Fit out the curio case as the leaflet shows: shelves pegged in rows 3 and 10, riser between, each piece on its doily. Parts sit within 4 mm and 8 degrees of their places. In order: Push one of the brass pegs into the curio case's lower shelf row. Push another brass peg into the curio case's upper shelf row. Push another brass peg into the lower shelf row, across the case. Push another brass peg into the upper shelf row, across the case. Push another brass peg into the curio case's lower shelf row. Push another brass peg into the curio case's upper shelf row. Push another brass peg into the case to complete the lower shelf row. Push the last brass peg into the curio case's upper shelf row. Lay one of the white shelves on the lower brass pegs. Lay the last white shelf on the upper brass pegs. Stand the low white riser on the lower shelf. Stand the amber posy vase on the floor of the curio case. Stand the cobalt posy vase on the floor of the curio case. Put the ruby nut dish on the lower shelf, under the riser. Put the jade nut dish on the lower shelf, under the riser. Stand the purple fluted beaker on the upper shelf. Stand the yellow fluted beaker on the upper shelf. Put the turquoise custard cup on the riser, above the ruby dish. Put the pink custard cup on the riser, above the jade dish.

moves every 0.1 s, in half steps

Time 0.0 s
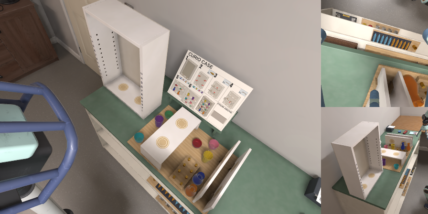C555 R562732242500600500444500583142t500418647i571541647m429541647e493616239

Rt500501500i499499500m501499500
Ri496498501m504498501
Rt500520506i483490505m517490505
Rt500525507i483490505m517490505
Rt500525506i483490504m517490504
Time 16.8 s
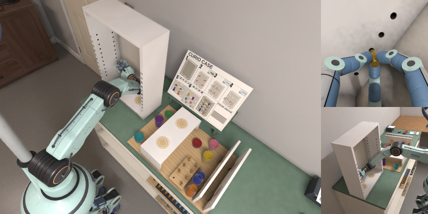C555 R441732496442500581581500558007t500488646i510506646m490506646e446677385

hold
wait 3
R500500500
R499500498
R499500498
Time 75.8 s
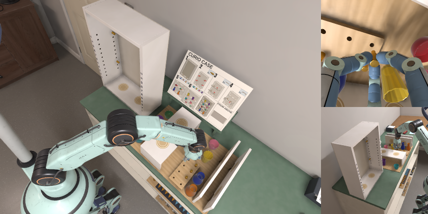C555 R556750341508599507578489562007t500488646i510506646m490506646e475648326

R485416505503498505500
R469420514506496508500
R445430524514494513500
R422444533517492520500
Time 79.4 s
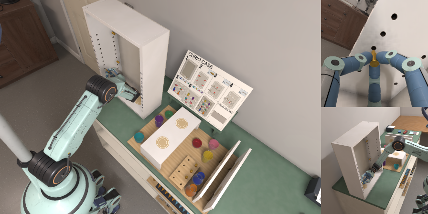C555 R426732474431500572572500569007t500488646i510506646m490506646e444663381

hold
R500500500
hold
R498500501
R495498503
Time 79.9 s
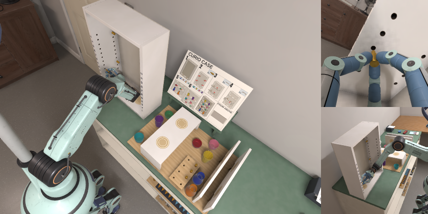C555 R426732474431500573573500569007t500488646i510506646m490506646e444663381

R492496506
R492496506
R494498505
R495502507
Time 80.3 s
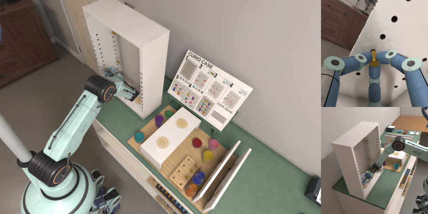C555 R424731475431500573573500569007t500488646i510506646m490506646e443663381

R495504507
R493502508
R491500509
R488500511
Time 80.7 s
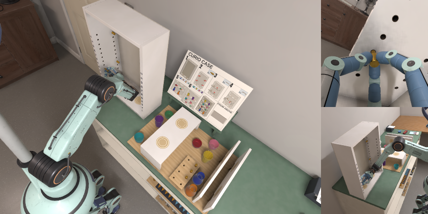C555 R424731476431500573573500569007t500488646i510506646m490506646e442664382

R487500514
R491500509
R492500506
R492500506
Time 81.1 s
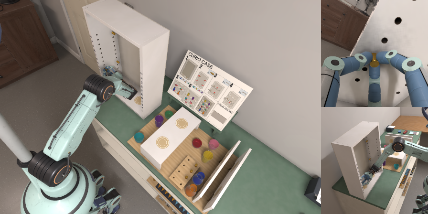C555 R421731478431500573573500569007t500488646i510506646m490506646e441664383

hold
hold
R498500501
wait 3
R500500500
hold
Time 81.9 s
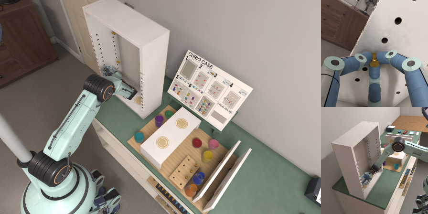C555 R421731478431500573573500569007t500488646i510506646m490506646e441664383

hold
hold
Rt500522486i473483478m527484479
R497500504t500510495i487492492m513492492
R494500505t500499500i501500500m500501500
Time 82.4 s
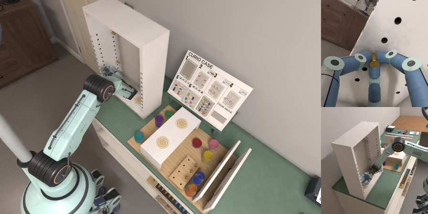C555 R422731478431500573573500569008t500487646i510506646m490506646e441664383

R494500505t500498500i502501500m498501500
Rt500496500i503502500m497502500
Rt500494500i505503500m495503500
Rt500493501i506503500m494503500
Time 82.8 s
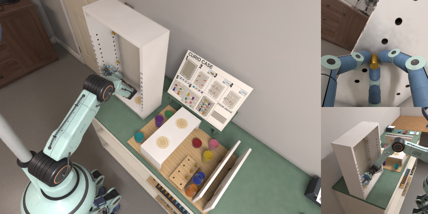C555 R421731479431500573573500569015t500485645i514508646m486508646e441664383

Rt500492501i504502500m496502500
Rt500493502
Rt500494502
Rt500494502
Rt500494503
hold
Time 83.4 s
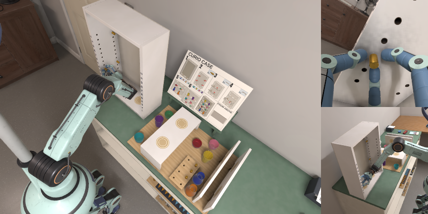C555 R421731479431500573573500569025t500479646i517510646m482510646e441664383

R503500492
R511500481
R515500459t500501500
R513500437t500504499
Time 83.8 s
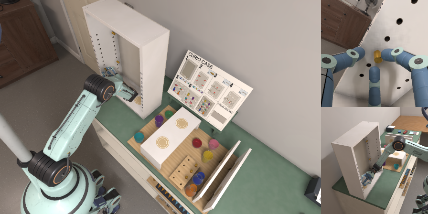C555 R423731472431500573573500569027t500476648i517510646m482510646e442662381

R505500417t500505499
R494500404497498499500t500503499
R500500399495496496500
R517500397495494494500
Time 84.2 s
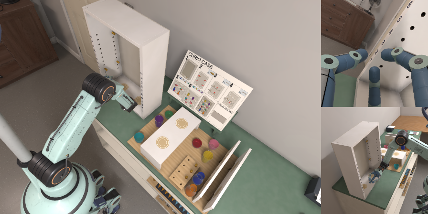C555 R424731451431503572572500569024t500480647i517510646m482510646e445653374

R540500397491492491500
R559500400487492488500
R569500402486492487500
R574500404484492486500
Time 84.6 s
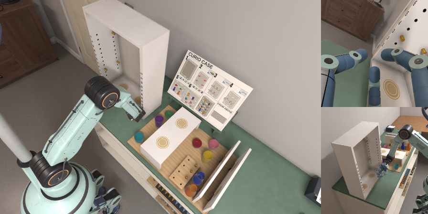C555 R437731430429515568569500572024t500480647i517510646m482510646e452645361

R577500405483494484500
R579500404482494482500
R579500408480496483500
R583500411479498481500
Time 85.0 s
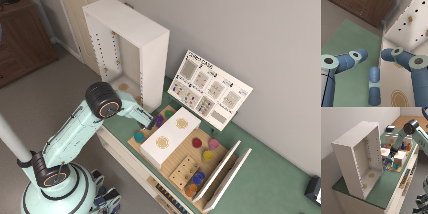C555 R452732411430530564567501574024t500480647i518510646m482510646e456639348

R583500413479500481500
R586500414478500480500
R588498417478502480500
R589500419476504479500
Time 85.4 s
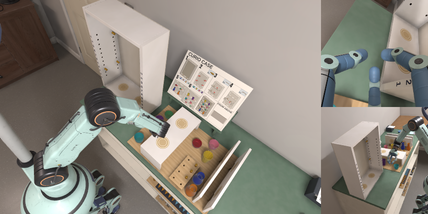C555 R473732390437552558569502573024t500480647i518510646m482510646e458634337

R590500421476506479500
R592500422476506479500
R595500422473508478500
R595500427473510478500
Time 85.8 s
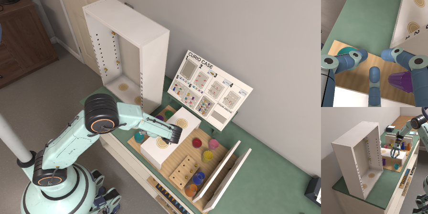C555 R493733373450571550573504568024t500480647i518510646m482510646e459633330

R598498428475512477500
R599500430474512475500
R601500433472514476500
R604500436472514476500
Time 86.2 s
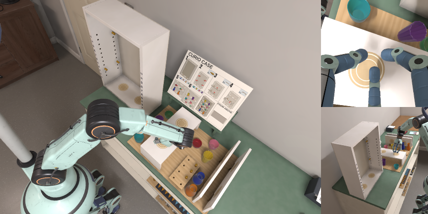C555 R515733358467586539580503560024t500480647i518510646m482510646e462633325

R605500438474516475500
R606500439474518475500
R605500442474518475500
R606502444473518473500
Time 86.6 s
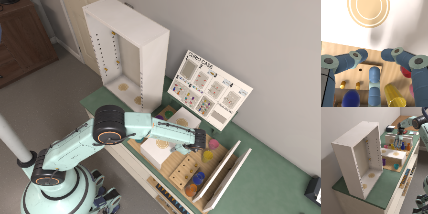C555 R538733345487596525587499550025t500480647i518510646m482510646e467637322

R606502448474518475500
R607504450474518475500
R593516457477516478500
R574532469482514482500
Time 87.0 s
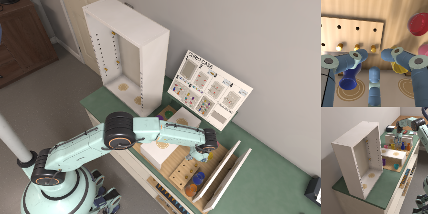C555 R559736335504600509591493540025t500480647i518510646m482510646e474645322

R550550479488510486500
R527566491494504492500
R510566497
R504558500498502496500
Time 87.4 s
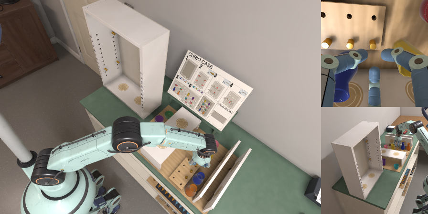C555 R565749332509600504592490538025t500480647i518510646m482510646e479653322

R500536500
R500514500
hold
hold
R500514500
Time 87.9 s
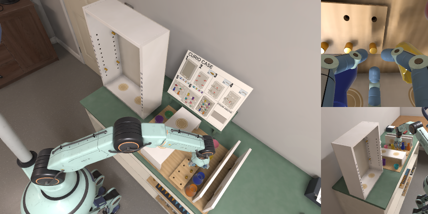C555 R565752332510599504592490537025t500480647i518510646m482510646e480655323

R500526500500498500500
R502532499
R503530501
R501526502
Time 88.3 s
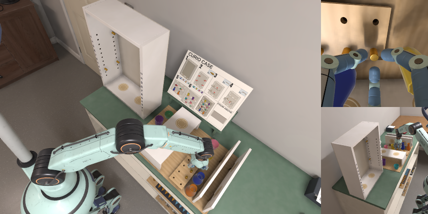C555 R565759332510599504592490538025t500480647i518510646m482510646e481658323

R500518500
R500510500
hold
R500500500
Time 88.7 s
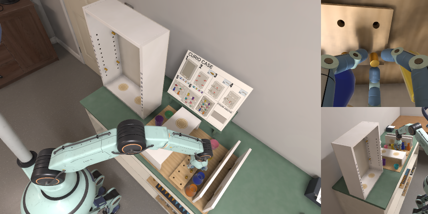C555 R565761333510599504592490538025t500480647i518510646m482510646e482659323

hold
Rt500505500i496498501m503498501
hold
Rt500505500i496498500m504498500
Rt500505500i495497500m505497500
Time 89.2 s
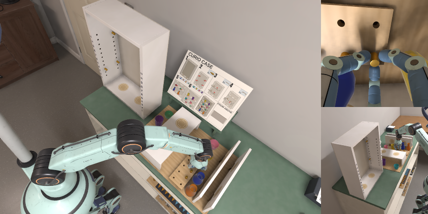C555 R565761333510599504592490538015t500485647i514508647m486508647e482659323

Rt500505500i495497500m505497500
Rt500503500i495497500m505497500
Ri497499499m502499499
Rt500511494i486492491m513492492
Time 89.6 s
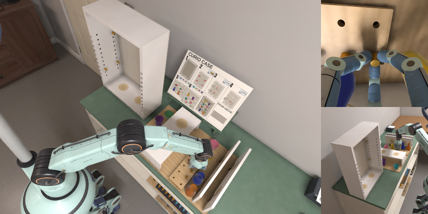C555 R565761333510599504592490538011t500487647i512507648m488507647e482659323

Rt500521488i474485481m524486482
Rt500527482i468481472m531482473
Ri469482473m531483474
Rm530483475
Rt500525484
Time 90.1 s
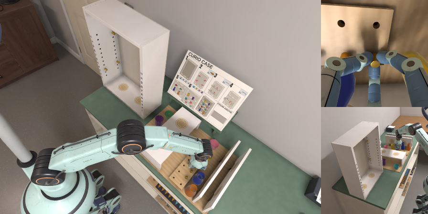C555 R565761333510599504592490538007t500489646i510506647m490506646e482659323

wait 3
R500498500
R500490500
R502480499
R502466499
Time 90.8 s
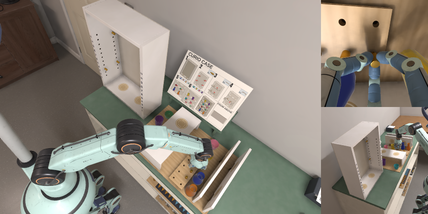C555 R565759333510599504592490538007t500489646i510506646m489506646e481658323

R500450500
R498432501501500502500
R493418504
R478418514506498504500
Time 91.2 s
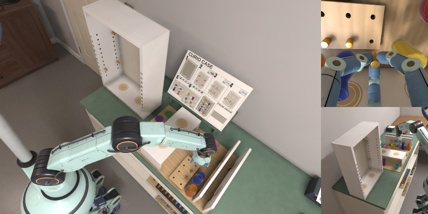C555 R565747333509599504592490538007t500489646i510506646m489506646e478651322

R459428525511494508500i470481474
R437440539516490510500
R416452552522490513500
R406458559524488517500
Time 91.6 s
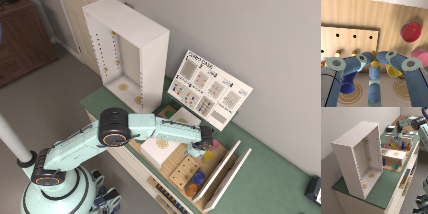C555 R551731341502599517590491542007t500489646i510506646m490506646e468639322

R404462562524486517500
R401464566527488518500
R399464567528488519500
R402462568526486520500
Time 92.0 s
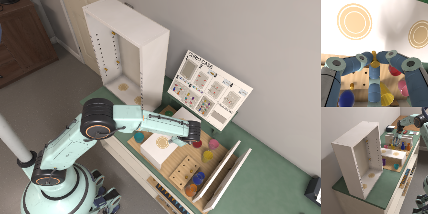C555 R530723356489593534587493548007t500489646i510506646m490506646e458629324

R403462570526486520500
R402464572526488520500
R405464573525488519500
R405464573525488519500
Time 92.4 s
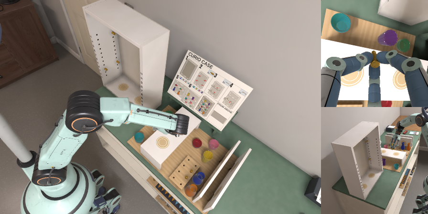C555 R511715369475585547584495554007t500489646i510506646m490506646e448623326

R406464575526490520500
R408462576526490520500
R407462577524490521500
R409464578524490521500
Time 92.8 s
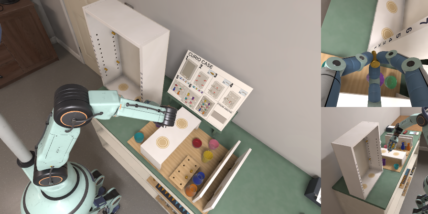C555 R487705388458568560580496560007t500489646i510506646m490506646e441620328

R412464578523490520500i470480474
R412464578523492520500
R411464581524492521500
R412466583524492521500
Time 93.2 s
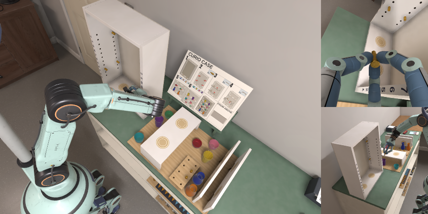C555 R467697405446551567576496565007t500489646i510506646m490506646e435618331

R413464585522494520500
R415464584522496520500
R413464585523496522500
R416466586520496521500
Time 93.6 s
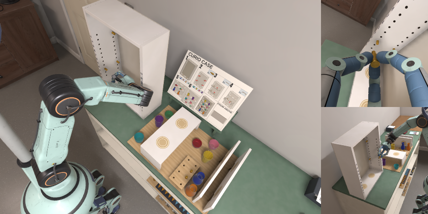C555 R448688424437531571574497567007t500489646i510506646m490506646e432618336

R417464589520496521500
R417464589520498521500
R420466590519498520500
R432470591518498518500
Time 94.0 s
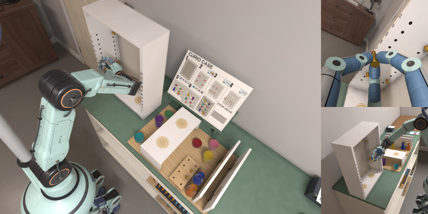C555 R430680443432511572573499569007t500489646i510506646m490506646e429620343

R451476590514500515500
R476484591508502512500
R499490586506502508500
R511496575
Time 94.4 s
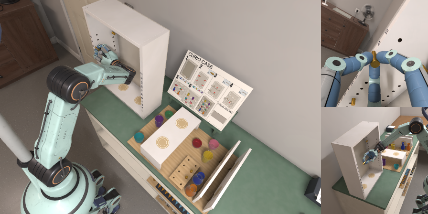C555 R424675462431500572572500569007t500489646i510506646m490506646e431626354

R517500565501500502500
R515502551
R510502537
R503502519
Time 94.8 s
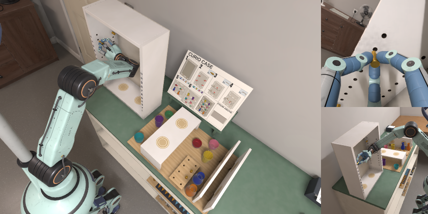C555 R426675473431500572572500569007t500489646i510506646m490506646e433633361

R501502506
R500500500500502500500
R500500500
hold
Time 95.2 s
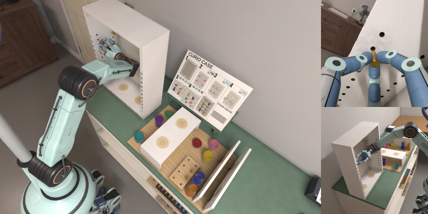C555 R426675474431500573573500569007t500489646i510506646m490506646e433633362

R496500505
R492500506i471479474m530484476
R492500506
R492498506
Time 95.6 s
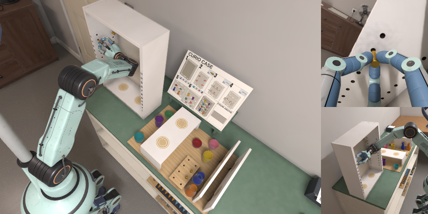C555 R425675475431500573573500569007t500489646i510506646m490506646e433633362

R494498505
R494502505
R495504507
R496502509
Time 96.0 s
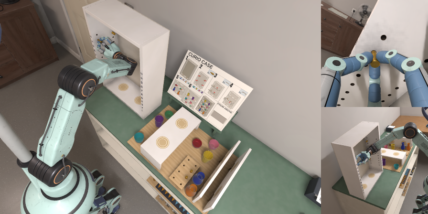C555 R424675477431500573573500569007t500489646i510506646m490506646e432634363

R493500508
R493500508
R491502509
R491502509
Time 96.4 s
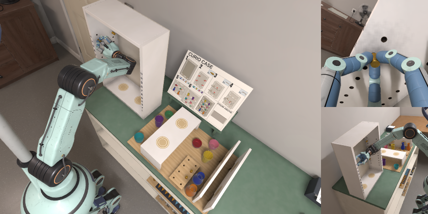C555 R422675478431500573573500569007t500489646i510505646m490506646e432634364

R491500509
R493500508
R493500508
hold
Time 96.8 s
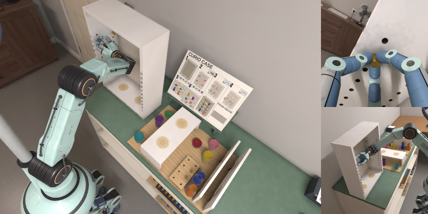C555 R421675479431500573573500569007t500489646i510505646m490506646e431634364

hold
R499502503
hold
Ri470480473m529483476
hold
R500500500
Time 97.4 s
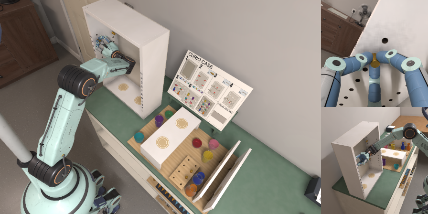C555 R421675479431500573573500569007t500489646i511505646m490506646e432634364

hold
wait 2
R499500503t500520487i475484480m524486482
R496500505t500508496i489493494m510494495
R493500508t500499500i501500500m499500500
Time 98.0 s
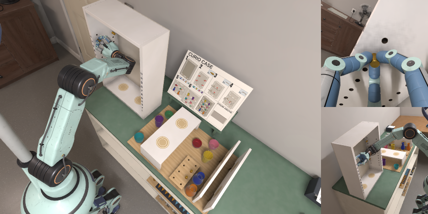C555 R421675479431500573573500569009t500488646i511506647m489506646e432634364

Rt500497500i502501500m498502500
Rt500496500i504502500m496503500
Rt500493500i506504500m494504500
Rt500492501
